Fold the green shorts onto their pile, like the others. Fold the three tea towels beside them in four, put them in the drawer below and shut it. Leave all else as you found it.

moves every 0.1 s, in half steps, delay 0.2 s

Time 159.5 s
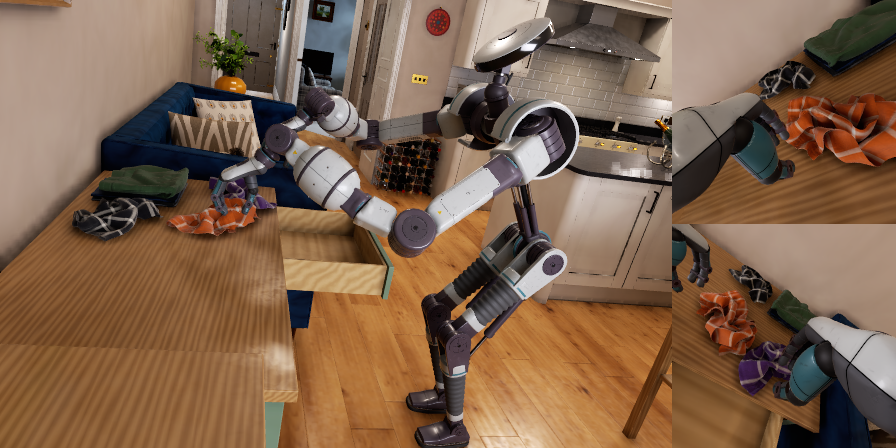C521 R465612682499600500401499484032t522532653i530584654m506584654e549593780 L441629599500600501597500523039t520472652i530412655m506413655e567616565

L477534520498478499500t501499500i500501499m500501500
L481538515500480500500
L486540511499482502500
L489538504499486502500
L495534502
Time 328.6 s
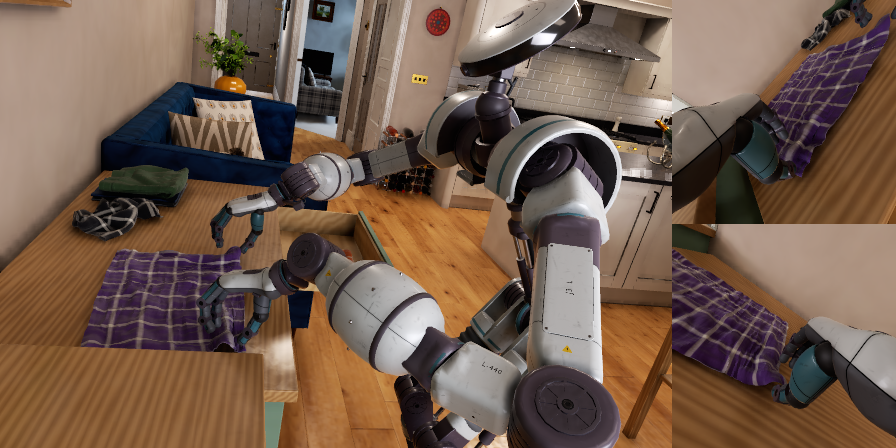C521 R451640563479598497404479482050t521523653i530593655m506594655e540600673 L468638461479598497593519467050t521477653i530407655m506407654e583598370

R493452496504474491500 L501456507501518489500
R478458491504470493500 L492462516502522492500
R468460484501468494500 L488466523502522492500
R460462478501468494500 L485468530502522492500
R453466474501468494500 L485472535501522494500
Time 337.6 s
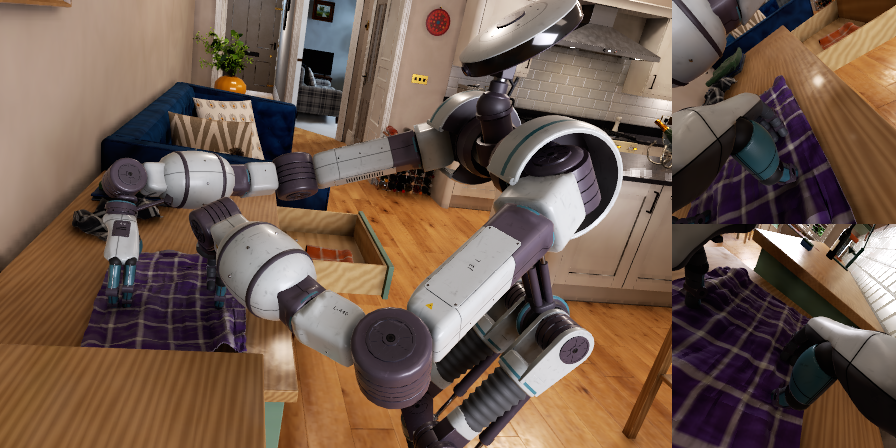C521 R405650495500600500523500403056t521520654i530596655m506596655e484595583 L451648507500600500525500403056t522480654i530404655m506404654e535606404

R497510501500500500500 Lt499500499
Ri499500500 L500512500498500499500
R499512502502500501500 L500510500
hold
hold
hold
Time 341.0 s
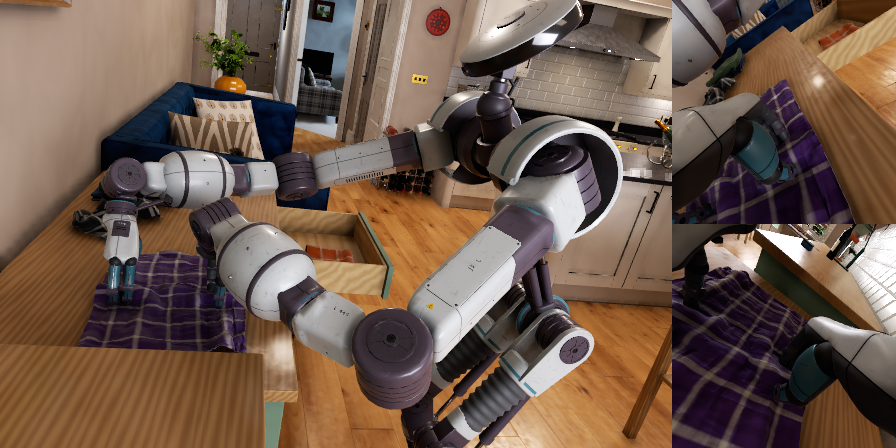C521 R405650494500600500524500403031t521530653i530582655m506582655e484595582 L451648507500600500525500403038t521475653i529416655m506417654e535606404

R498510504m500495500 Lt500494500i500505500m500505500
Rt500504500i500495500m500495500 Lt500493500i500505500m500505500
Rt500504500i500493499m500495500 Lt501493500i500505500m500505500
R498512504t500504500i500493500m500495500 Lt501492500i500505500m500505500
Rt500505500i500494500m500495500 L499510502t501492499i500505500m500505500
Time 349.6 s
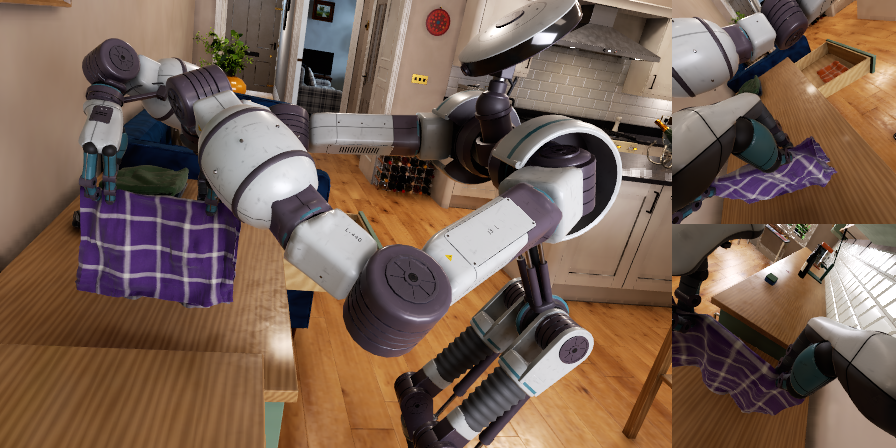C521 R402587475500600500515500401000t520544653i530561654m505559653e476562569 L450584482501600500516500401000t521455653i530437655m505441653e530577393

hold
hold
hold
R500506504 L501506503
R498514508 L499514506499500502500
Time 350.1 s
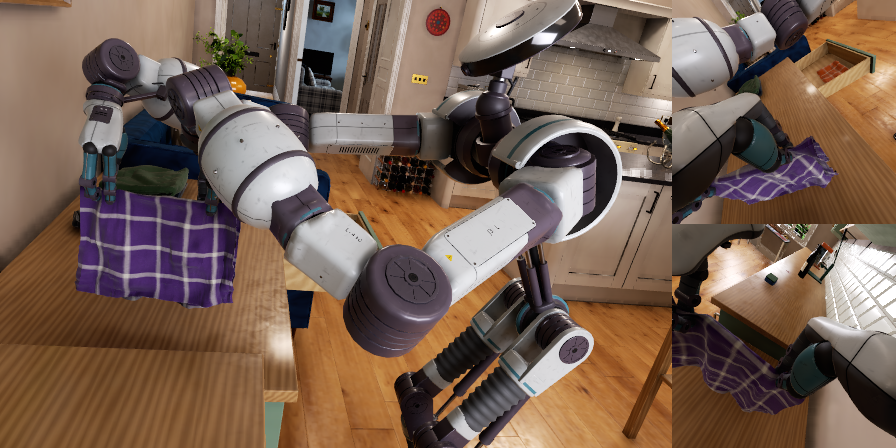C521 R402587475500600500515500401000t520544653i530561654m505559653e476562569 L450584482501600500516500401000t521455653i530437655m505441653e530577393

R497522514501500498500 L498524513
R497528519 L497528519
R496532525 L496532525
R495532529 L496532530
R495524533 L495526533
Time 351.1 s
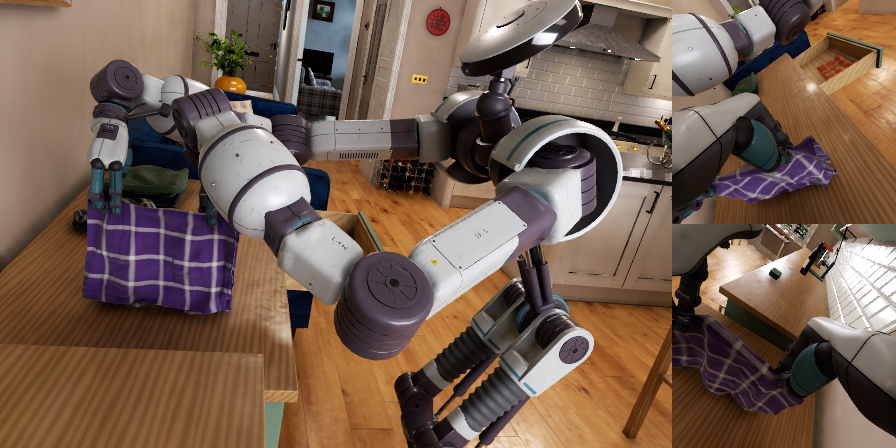C521 R400597488500600498515498401000t520544653i530561654m505559653e477571581 L448596495500600498516498401000t521455653i530437655m505441653e525582401

R491516545494500499500 L494516544496500500500
R492518543492500498500e507518539 L494518544496500500500
R494522544490500497500e507520539 L494520544494500499500
R492524543490500497500 L494524544494500499500
R492524543489500499500 L493522541494500499500
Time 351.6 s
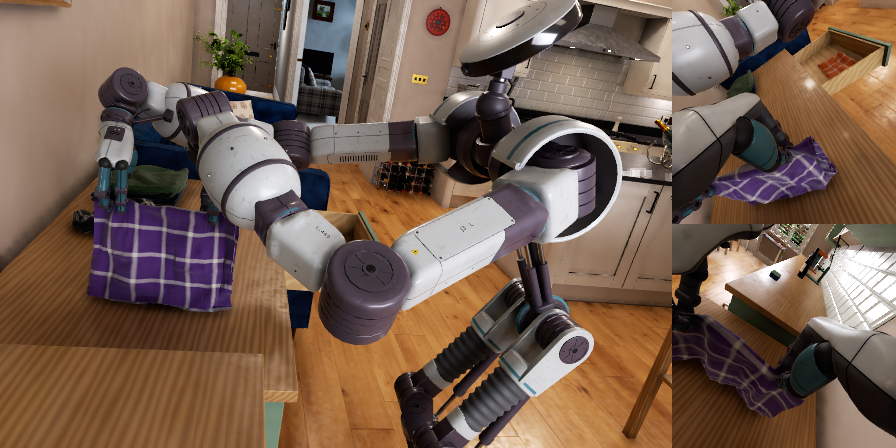C521 R399602500502600491515491401000t520544653i530561654m505559653e478577591 L446600507500600494516494402000t521455653i530437655m505441653e518582409

R493526541489500499500 L494524539494500499500
R493528541490500497500 L494524539494500499500
R494526539490500497500 L494526539494500499500
R495530538489500499500 L495530538494500499500
R493530537487500498500 L495530533493500501500
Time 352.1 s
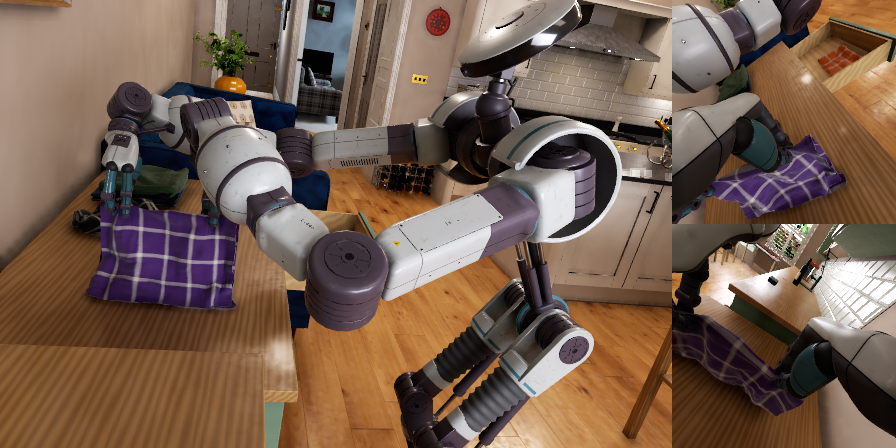C521 R397608510503598482515481403000t520544653i530561654m505558653e481583598 L444606517502599488516488402000t521454653i530437655m505441653e513583418

R494534535487500498500 L495532533491500500500
R495534533487500498500 L495534533491500500500e485498530
R495538533487500498500 L495536533494500499500e485500530
R493536532487500498500 L495536531494500499500t505462483
R494542530487500498500 L496538530492500498500
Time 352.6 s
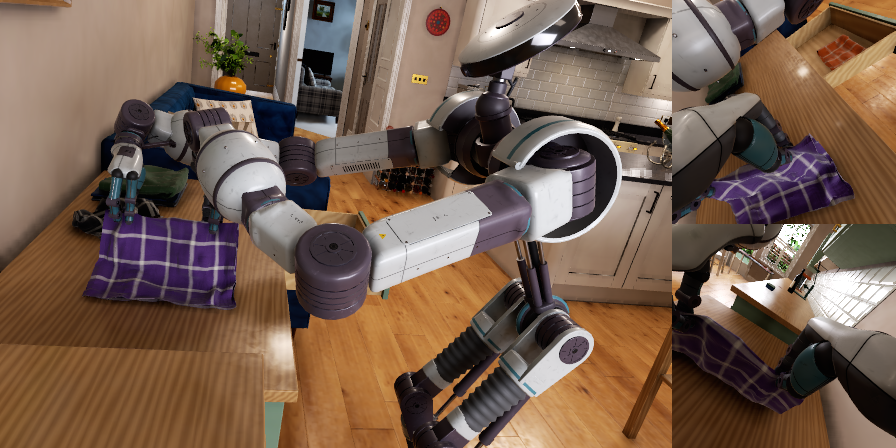C521 R395617520505595469514469406000t520544653i530561654m505558652e485590603 L442616527503598481516480403000t521454653i530437655m505441653e509584426

R495538529487500498500 L495538529491500500500
R496542530487500498500 L497538528491500500500
R495540527487500498500 L498540526492500498500
R495542527487500498500e508512502 L496538525492500498500
R495542524487500498500e505510498 L496540525491500500500
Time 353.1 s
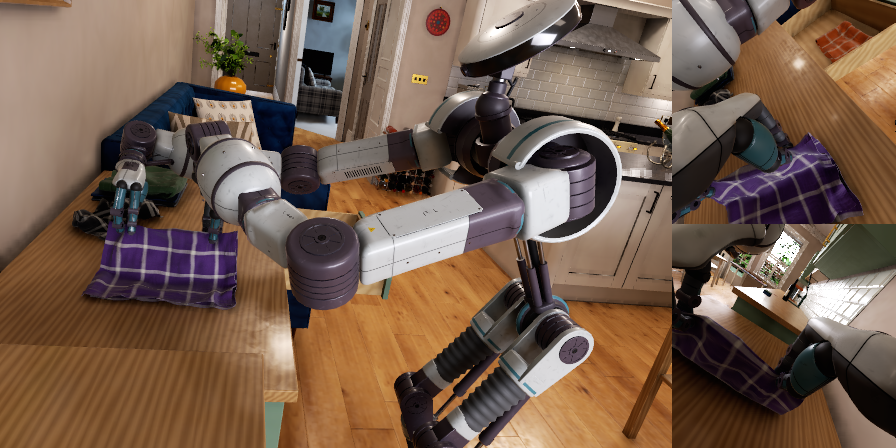C521 R394627527506591459514459410000t520544653i530561654m505558652e488597604 L441625533504596474516473405000t521454653i530437655m505441653e505586435

R494540526487500498500e504510496 L496540525493500501500
R496542525487500498500e503512490 L496542525494500499500
R495540527489500499500e500506491 L495540527494500499500
R495540527492500498500 L497536528494500499500
R495536527494500499500 L498534526494500499500
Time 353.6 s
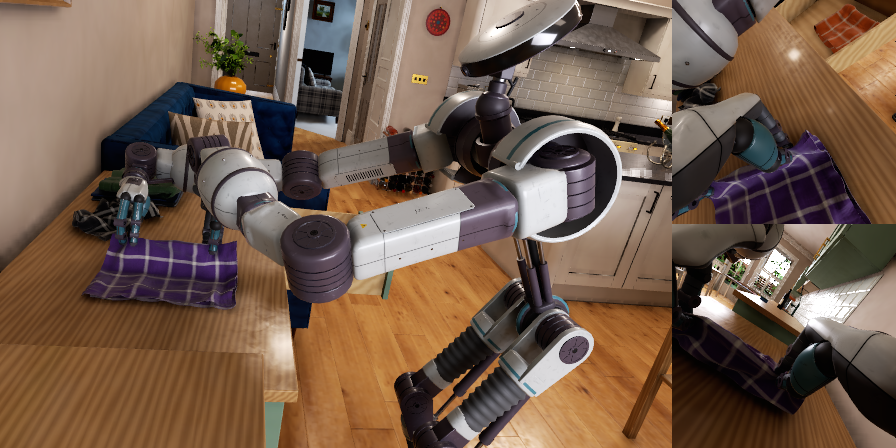C521 R393637533508586449513448415000t520544653i530561654m505558652e488599603 L440635539506594467516467407000t521454653i530437655m505441653e503588444

R495528522494500499500 L495528522
R496520516496500500500 L497520519497500501500
R496514512 L498514513
R498508508500500500500 L499506506
hold
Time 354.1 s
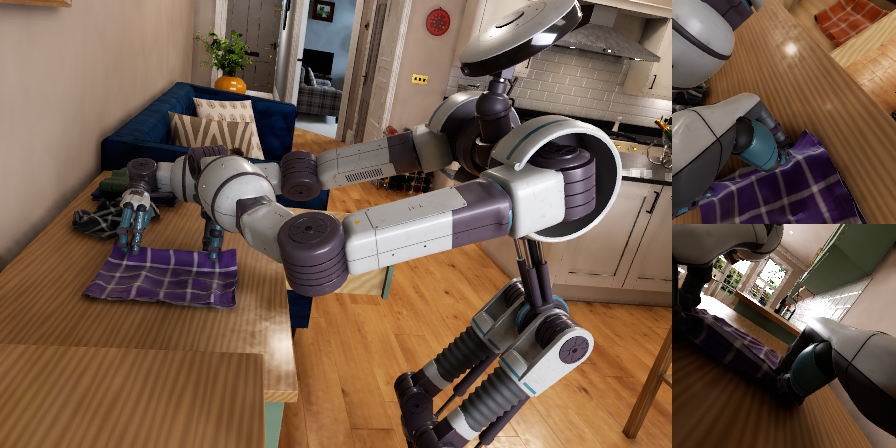C521 R392645538509582444512443419000t520544653i530561654m505558652e487598600 L439643545506593463516463409000t521454653i530437655m505441653e502590451

R500500500
hold
hold
hold
Rt505534486i498480490m502495497 L501500503t504467485i498523489m502507495
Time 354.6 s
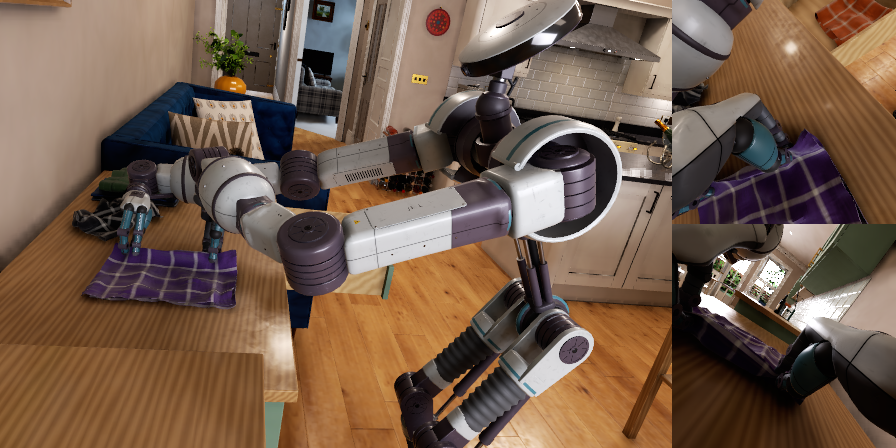C521 R392645539509582444512443419000t520544653i530561654m505558652e487598600 L439643546506593463516463409000t521454653i530437655m505441653e502590451

R499500502t503515494i499498497m501509500 L500500504t502486494i500501498m501492499
R498498504t501492500i499518502m500525503 L499500506t501510499i500484500m500483500
R500498504t501482501i499520500m500528502 L498498508t500519500i499478500m500479501
R500498504t501478502i500526500m500522501 L498498513502502501500t500524502i499477500m501481501
R499498506t500487501i500515499m500509500 L497498514t500514501m501485501
R499496506t500496500i500507500m500502500 L498500513t500504501i500495500
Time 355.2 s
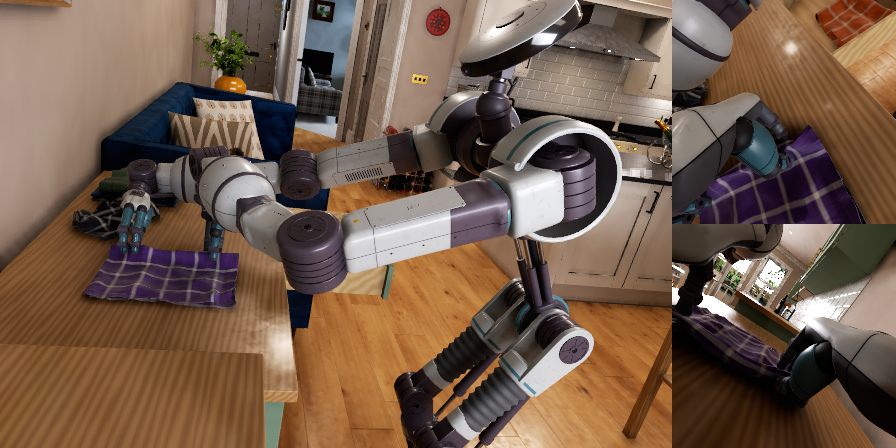C521 R392645540509582444512443419033t521531653i529581655m506587655e487597600 L439643548506593464515463408030t521468653i530416655m505420654e502590452

R499498506 L498498513m500496501
R499498506t500501500 L497498514503500499500t500499500i500501500
R499498506 L497498514
R499498506 L498500513
R499498506 L498498513502500501500
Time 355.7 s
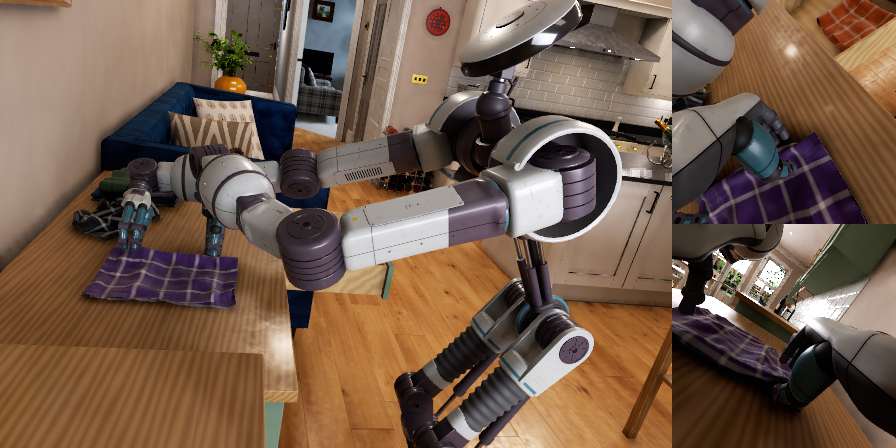C521 R392644542509582444512443419041t522527653i530589655m506589655e487597601 L438643552506593465515464408041t521472653i530411655m506411655e501590455

R499498506 L498498513
R500498504 L499498511
L498500508
R499500502 L499500506
R499500502
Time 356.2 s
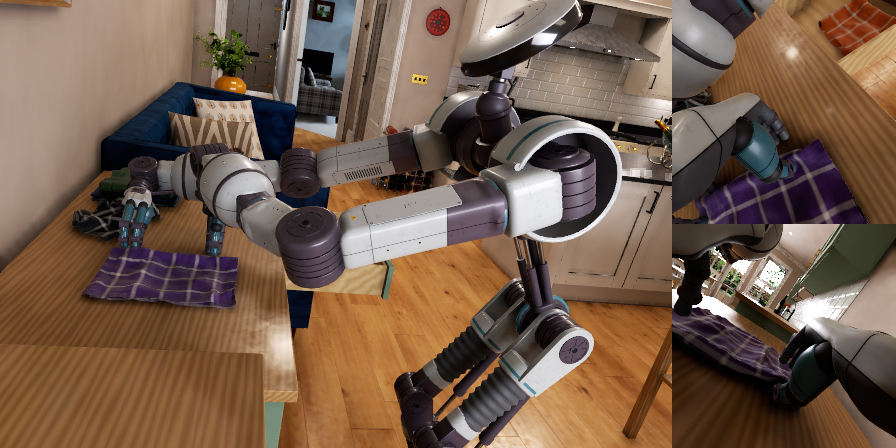C521 R392644543509582444512443419041t522528653i530589655m506589655e487596601 L438642554506594466515465407041t521472653i530412655m506411655e501590458

hold
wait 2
R499492515t500497500i500503500m500503500 L497494510502500501500t500503500i500497500m500497500
R495484531502500501500t500493500i500506500m500506500 L495486520504498500500t500507500i500493500m500494500e495490511
R492470547504502502500t500490500i500509500m500509500 L495476529506498501500t500510500i500490500m500491500
R494464551505504503500t500489500i500511500m500511500 L495470524508498502500t500511500i500489500m500489500
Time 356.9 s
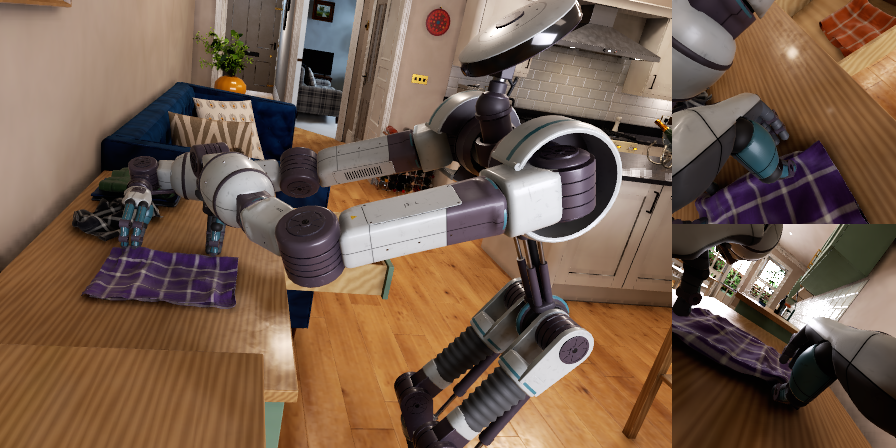C521 R391642546508582444512443418046t522525653i530591655m506591655e487595603 L437641557506594467515467407046t521475653i530409655m506409655e500589459

R496454547511512501500t500491500i500509500m500509500 L496462504508492502500t500509500i500492500m500491500
R501450534514520498500e535520587 L496452485510484503500
R504444527516526499500 L500448464512478504500
R507444521518528500500 L501446449512476504500
R510450516518528500500 L501454440512478504500
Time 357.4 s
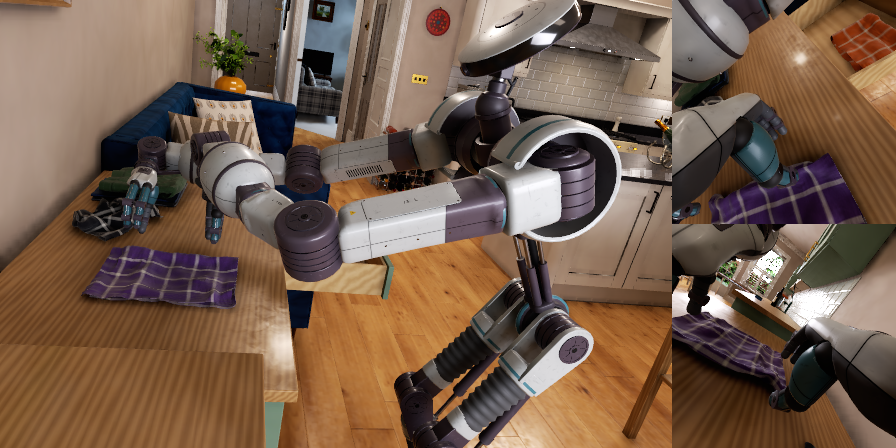C521 R390632557503588452503452413069t521513653i530603655m506603655e493597621 L437632558506596474523474406069t521487653i530397655m506397655e501587454

R511462510518528500500 L499462439512478504500
R511480505514528498500 L498480441508474502500e523504433
R511490501511530496500 L497492445505470503500e522504439
R515498496508530493500 L495500448504468504500e523508445
R518500496508530493500 L496502446504466504500e526510448
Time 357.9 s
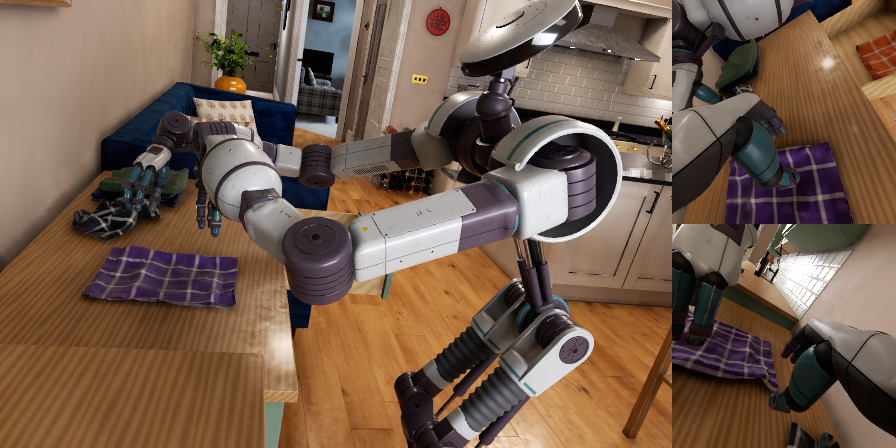C521 R392623560493594468479467408070t521513653i530603655m506603655e502598637 L437622543507599485545484412070t521487653i530397655m506397655e506588435

R521500493508530493500 L494500445503466504500e527508451
R526498488508530493500 L495500444503466504500e526508453
R528502485508530493500 L495502444504466506500e528508454
R529502483508530493500 L493500443504466506500
R530502480510530494500 L489500441502468505500
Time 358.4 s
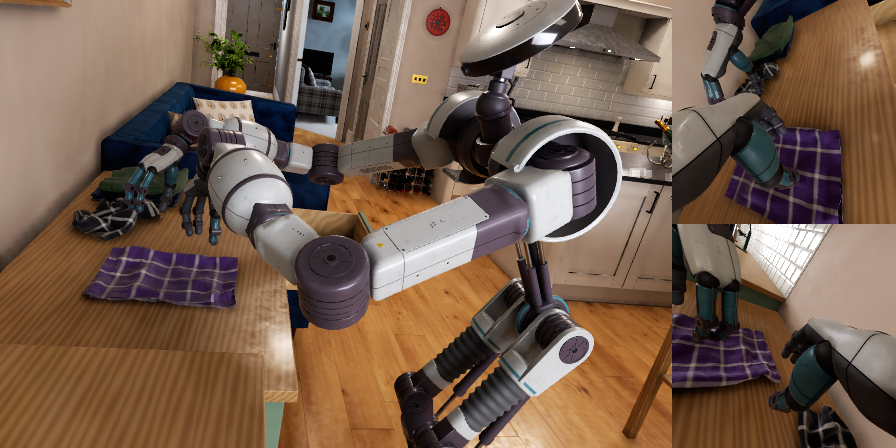C521 R397623559492597478452477415070t521513653i530603655m506603655e508598647 L435622529507599491570489430070t521487653i530397655m506397655e513591422

R532504476511530492500 L490502439503468504500
R536502473509530491500 L490502439503466504500
R539502468508530493500 L489500436502466505500
R541504463510530494500 L487500437502466505500
R542504461511530492500 L488502436504466506500
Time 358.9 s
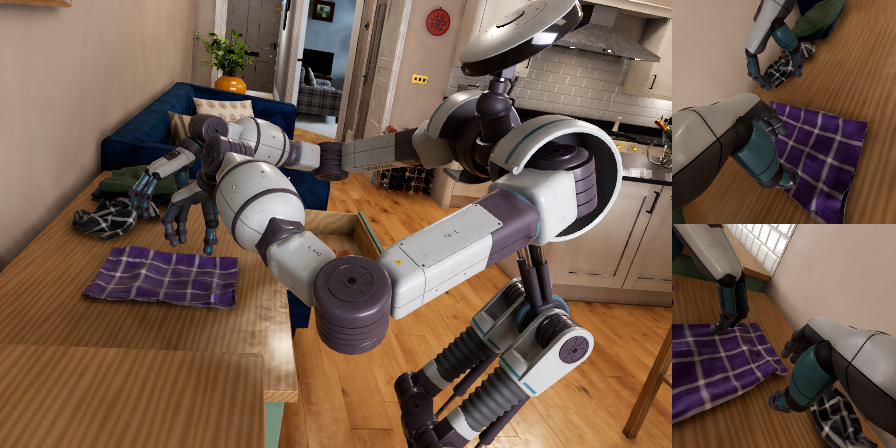C521 R406623553494599489429488430070t521513653i530603655m506603655e510596650 L433622514504600496589495454070t521487653i530397655m506397655e521593412

R540504460508528493500 L488502440503470504500e522502469
R538506461508524493500 L488500445503474504500e518498473
R531506469507518495500 L489500459501478503500
R521502477504514496500 L492500471501484503500
R513504488 L496500485499492502500
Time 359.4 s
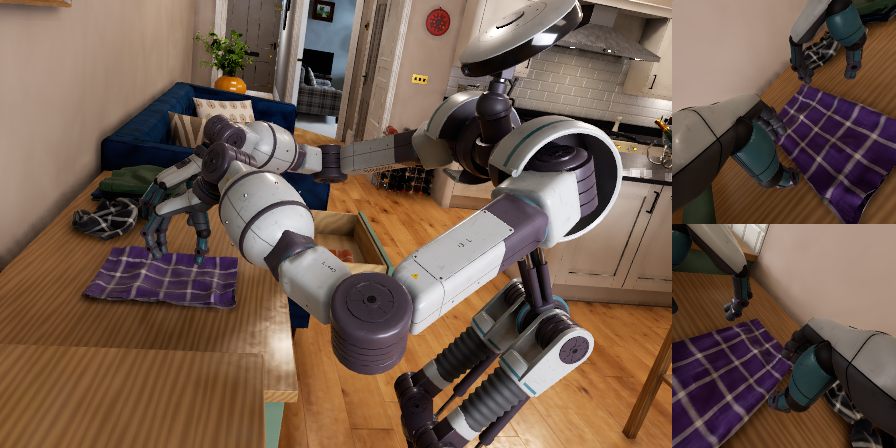C521 R416625544498600498414498450070t521513653i530603655m506603655e508599645 L429623498501600500598499480070t521487653i530397655m506397655e526594405

hold
hold
R500500500500500500500
hold
hold
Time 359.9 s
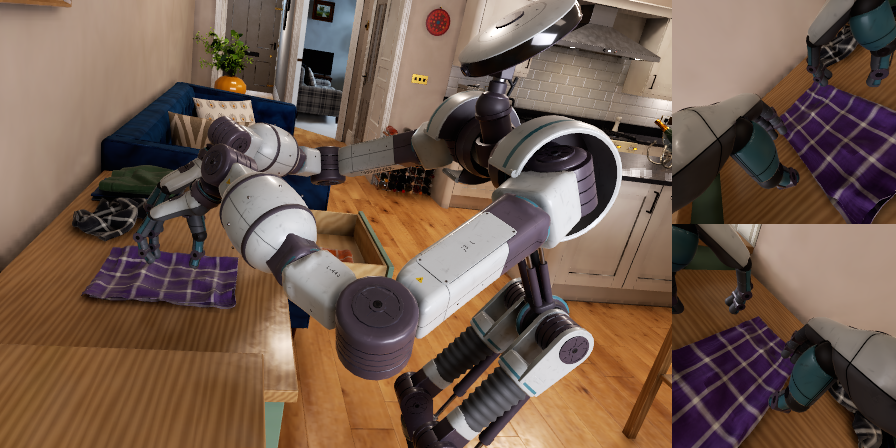C521 R418625542499600500411499454070t521513653i530603655m506603655e507599644 L428622495500600500599500485070t521487653i530397655m506397655e527594404

R500504500 L498504504
R498508499501502498500 L493508510500498500500
R496516498501504498500 L487516518500496500500
R496522498500504500500e501502498 L481522524500496500500
R496530500500506500500 L478530527500496500500
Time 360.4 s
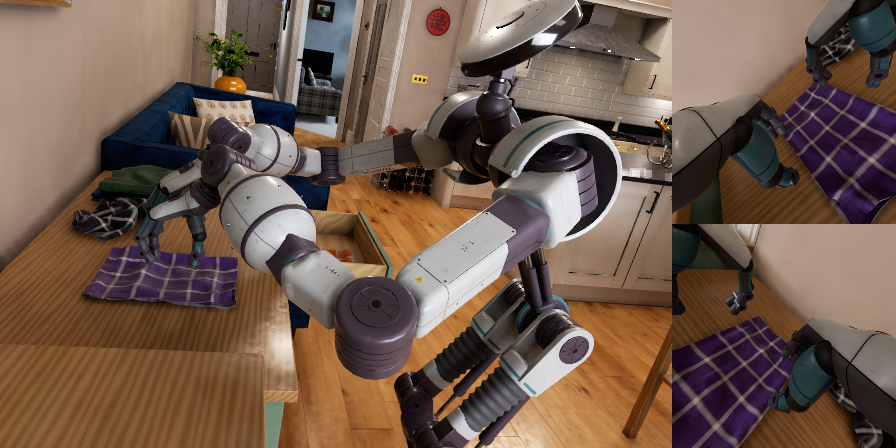C521 R418626542500600500411500455070t521513653i530603655m506603655e507600643 L428623497500600500599500486070t521487653i530397655m506397655e526595407

R496532500500508500500 L478534527500496500500
R496538498501508498500 L484540523500494500500
R496540498501506498500 L489540517499494502500
R498542499501506498500 L492542512499496502500
R500544500500506500500 L496544507500498500500e503514508
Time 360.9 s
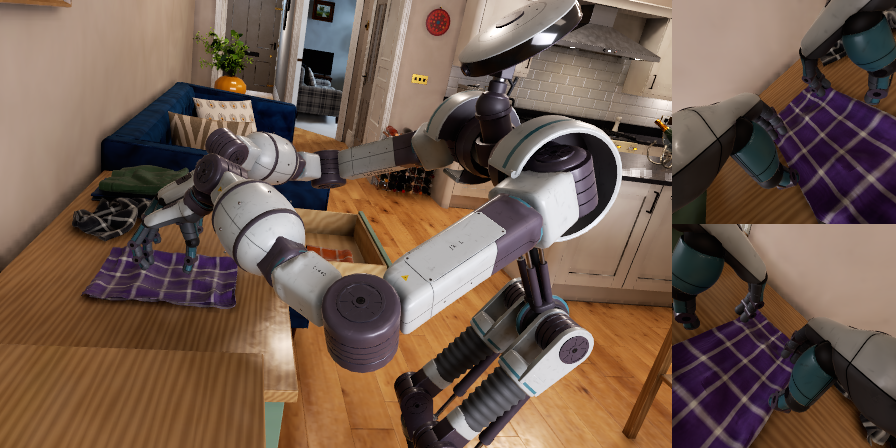C521 R417634541501600501408501460070t521513653i530603655m506603655e508603642 L423632503500600500600500491070t521487653i530397655m506397655e523600414

R500542500 L501542503
R501538498500504500500 L500538500
R501530498 L500532500
R501522498 L499524502
R500512500 L502512501
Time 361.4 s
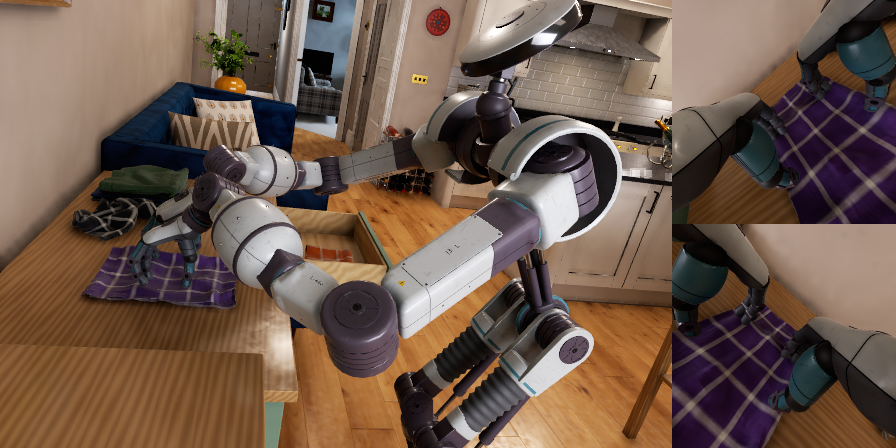C521 R417645541502600501407502464070t521513653i530603655m506603655e510607641 L422643504500600500600500492070t521487653i530397655m506397655e524604416

R500504500500502500500 L502504501
L500500500
hold
hold
R500502500
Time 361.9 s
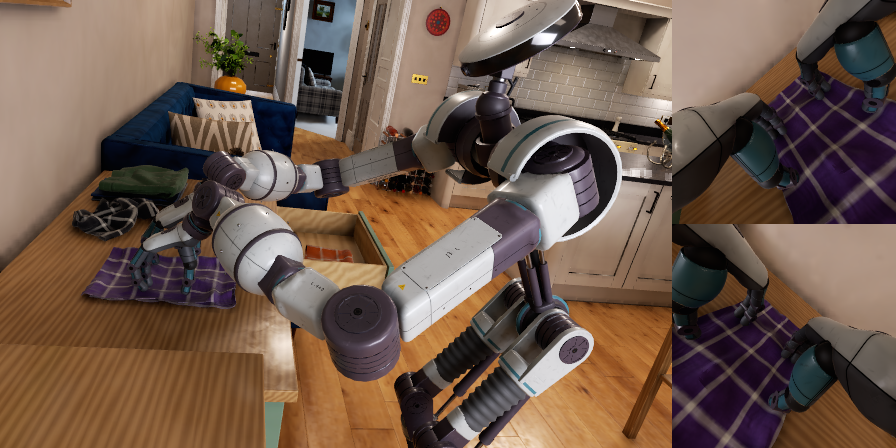C521 R417647541501600501406502465070t521513653i530603655m506603655e510608641 L422645504500600500600500492070t521487653i530397655m506397655e525605416

R500504500 L500504500
R500508500 L500508500
R500510500 L500510500
R500510500 L500508500
R500510500 L500508500
R500508500 L500508500
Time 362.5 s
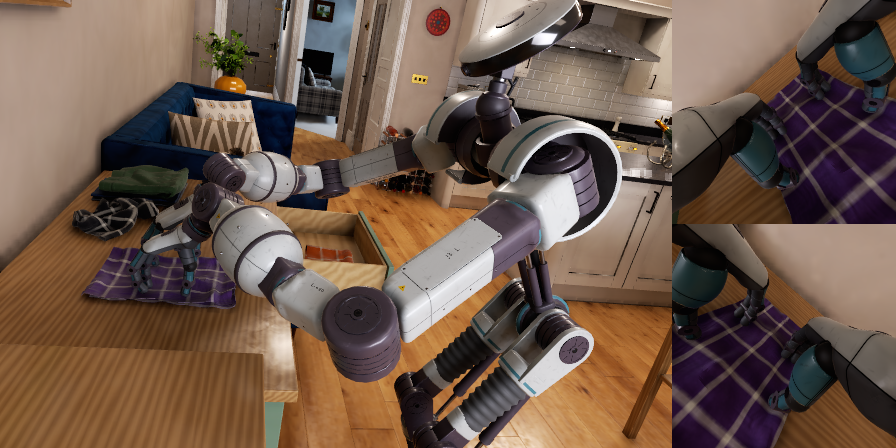C521 R417649541502600501406502465070t521513653i530603655m506603655e511609640 L422647504500600500600500492070t521487653i530397655m506397655e525605416

R500510500 L500510500
R500512500500500500500 L500510500
hold
Li500499499
hold
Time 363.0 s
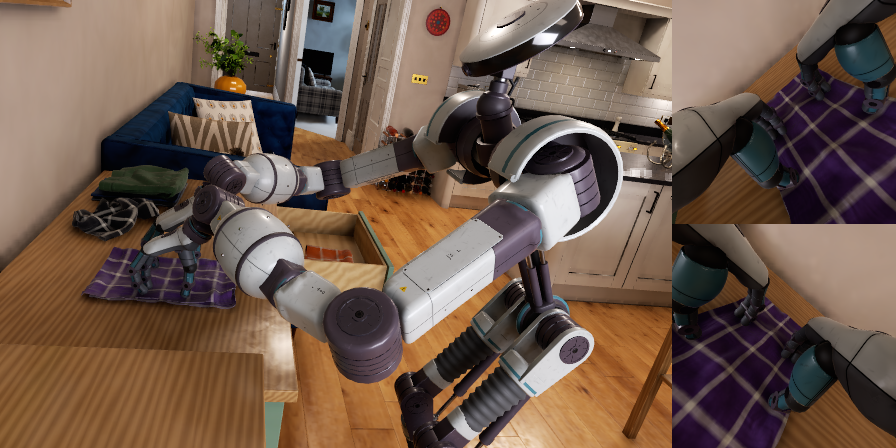C521 R417650541500600500406501465070t521513653i530603655m505603654e511609640 L422647504499600500600501492070t521487653i530397655m506397654e525606416

Rm501500501
hold
L500510500
L500510500500500500500
hold
R500510500
Rm501501501
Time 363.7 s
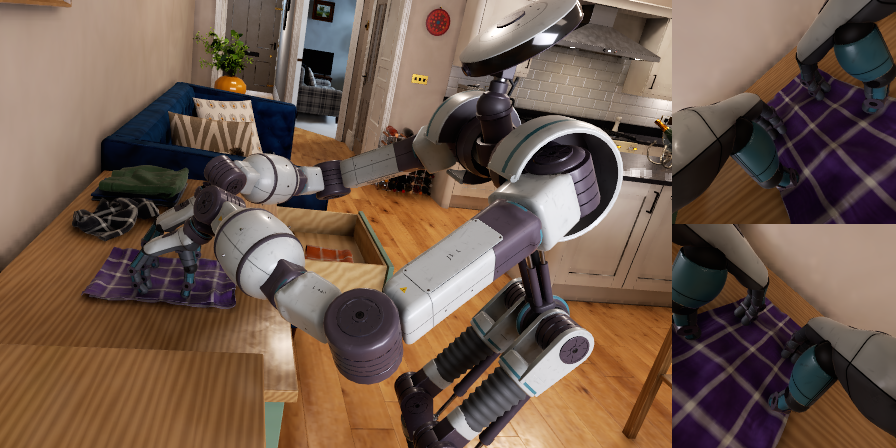C521 R417650541500600501406500465070t521513653i530603655m506603654e511609640 L422647504498600500600502492070t521487653i530396654m506397654e525606416

L500512500
Lm501499500
Rt500500499m500501500
Lt501501500
hold
Rt501500500 Li500500501
Rt500505501i500497500m500497501 Lt500496500i500504500m500503500
Rt500506501i500495500m500495501 L500510500t500495500i500506500m500505500
hold
Rt500505500i500495500m500495500 L498510499t501495500i500505500m500504500
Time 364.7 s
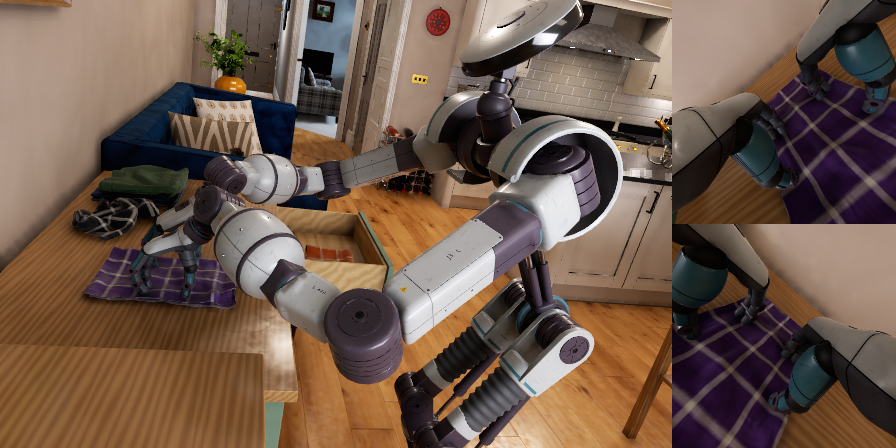C521 R417650541500600500406500465066t521514653i530601655m506602655e511609640 L422647505499600500600501492067t521486653i530399654m506398654e525606416

Ri500495500m500495500 Lt501495500i500505500m500504500
Rt500504500i500495500m500495500 Li500505500m500504500
Rt501504500i500494500m500495500 Lt500495500i500505500m500504500
Rt501504500i500494500m500495500 Li500505500m500504500
Rt501505500i500494500m500495500 Lt500495500m500504500
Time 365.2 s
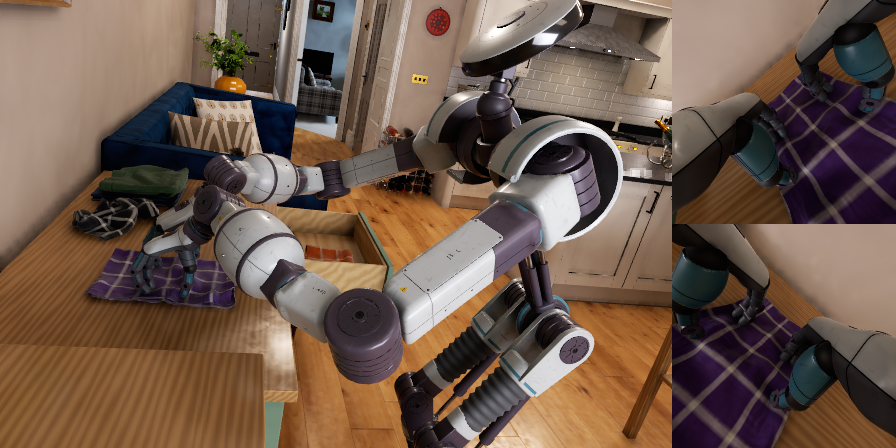C521 R417650541501600501406501465056t521518653i530593655m506595654e511609640 L422647505499600500600501492058t521483653i530405654m506404654e525606416

Ri500494500m500495500 Li500504500m500504500
Rt500505500i500494500m500495500 Lt501495500i500504500m500504500
Rt500505500i500494500m500496501 Lt501495500i500504500m500504500
Rt500506500i500493500m500496501 Lt501495500i500504500m500504500
Rt501506500i500493499m500495500 Lt500495500i500504500m500504500
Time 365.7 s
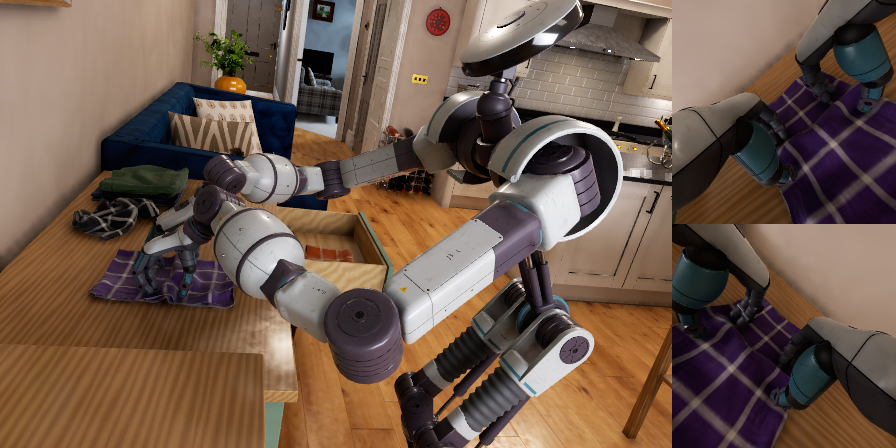C521 R418650541501600501406501465045t521521653i530585655m506588654e511609640 L422647505499600500600501492049t521479653i530410654m506410654e525606416

Rt501506500i500493500m500495500 Lt500495500i500504500m500504501
Rt501506500i500493500m500495500 Lt500495500i500505500m500504501
Rt501507500i500494500m500495500 Lt501495500i500505500m499504500
Rt500507500i500492499m500495500 Lt501495500i500505500m499505500
Rt500507499i500492499m500495500 Lt501494500i500505500m500505500
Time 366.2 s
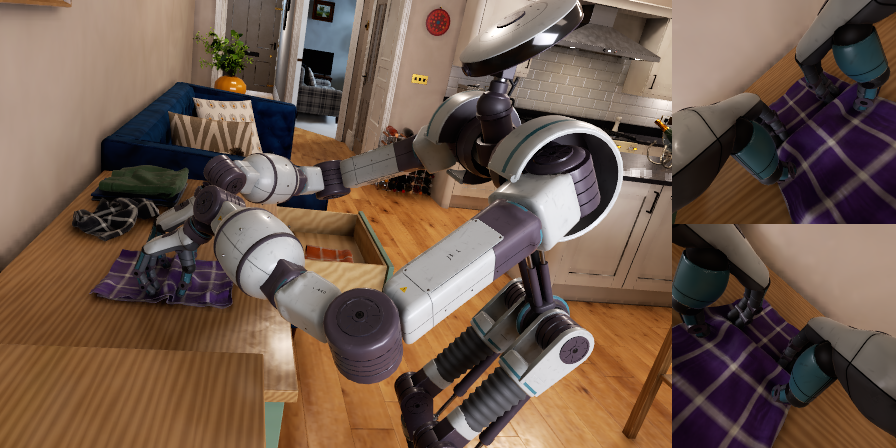C521 R418650541501600500406501465030t521528654i530575655m506580654e511609640 L422647505499600500600501492038t521475653i530416655m506416654e525606416

Rt500508499m500495500 Li500505500m500505500
Rt500507500i500494500m500495500 Lt500494500i500505500m500505500
Rt501506500i500494500m499495500 Lt500494500i500506500m500505500
Rt501505500i500494500m499495500 Lt500494500i500506500m500505500
Rt501507500i500493499m500495500 Lt500493500i499506500m500505500
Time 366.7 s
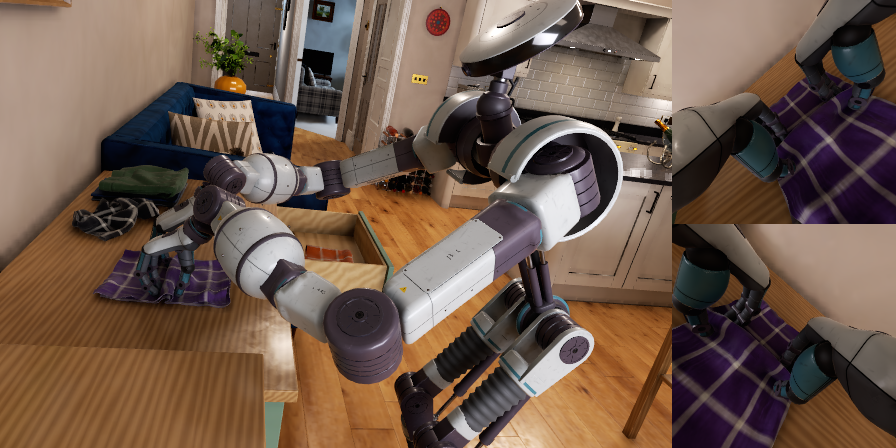C521 R417650541501600500406501465015t521535654i530568655m506573654e511609640 L422647505499600500600501492027t521469654i530422655m506423655e525606416

Ri500494499m500495500 Lt501493500i499507500m500506500
Rt500507500m500495500 Lt501493500i499507500m500506500
Rt500502499m500495500 Lt501493499i500508499m500506499
Rm500495500 Lt500493499i500508499m500506499
Rm500495500 Lt500493500i500508499m500506500
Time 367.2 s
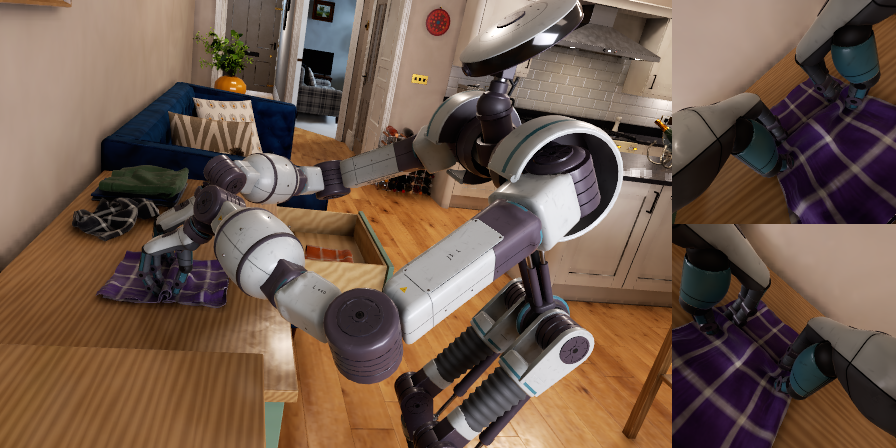C521 R418650541501600500406501465004t521539654i530562655m506565655e511609640 L422647505499600500600502492009t521461654i530432655m506432655e525606416

Rt502517496i499490496m500497498 Li500507499m500505500
Rt503530490i499482492m501494495 Lt500494500i500501499m500505500
Rt505541484i498476488m501491494 Lt501491497i500508497m500503498
Ri499476488 L499510497t502476492i499517493m501508496
Lt504464485i498526489m501512494
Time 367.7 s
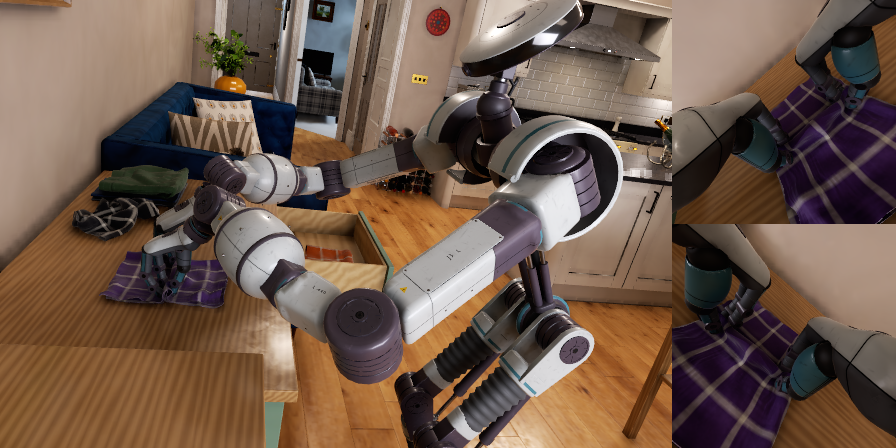C521 R418650540501600500406501465000t520541653i527560654m506562653e511609640 L422647505499600500600501492000t521456654i530435655m505437655e525606416

R496510503m501490495 Lt505461482i497528487m501513493
Rt506539483m501489494 L498512499
Lt505460482m502513493
hold
R497510501
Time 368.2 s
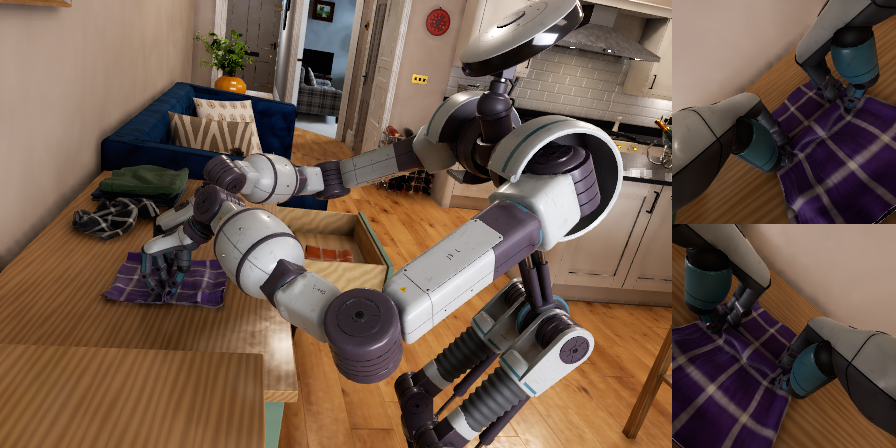C521 R418650541501600500406501465000t520543653i531561654m505562653e511609640 L422647505499600500600501492000t521456654i531437655m503439654e525606416

L500510500t505459482
hold
R497512501 L498512499
hold
R497510501
hold
R498510499 L500510500
hold
L497512501
hold
L499510502
hold
R498510499
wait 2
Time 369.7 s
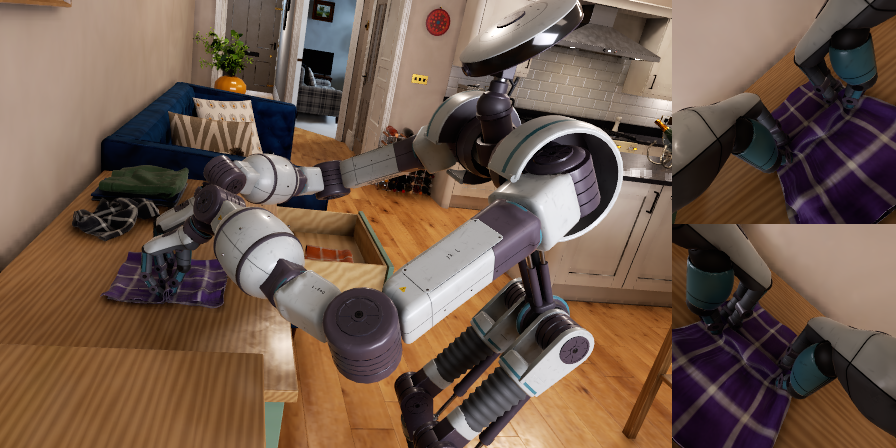C521 R418650540501600500406501465000t520543653i531561654m505562653e511610640 L422647505499600500600501492000t521456654i531437655m503439654e525606417

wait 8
R498506499 L499508502
R498502499500498500500 L499502502
R497492501 L499494502
R499482502500498500500 L499484502500502500500
R500474500500496500500 L499474502
R500470500 L500468500
R500468500500496500500 L499468502501502498500
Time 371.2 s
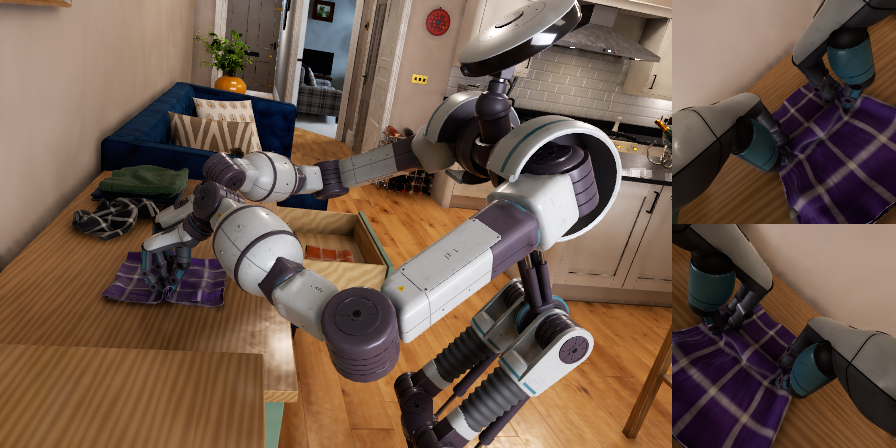C521 R417646540501600501407501463000t520544653i531561654m505562653e510608640 L422644505499600500600501491000t521456654i531437655m503439654e524605416

R498468499500496500500 L499470502
R498470499500496500500 L499470502
R500470500500496500500 L501470503498502499500
R500472500500496500500 L501472503
R500476500 L499476502e493484496
